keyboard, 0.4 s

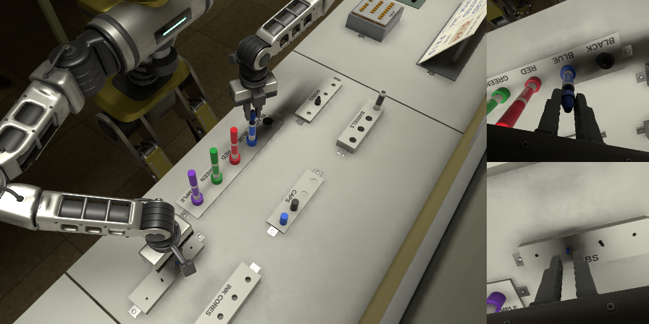R -159 842 283, 0 100 0, -61 0 -79, 16. L 25 770 652, 0 100 0, 94 0 35, 18. Base. Camera 906, 0 84 54, 100 0 0

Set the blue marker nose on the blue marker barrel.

R> f9 L> f6 x4
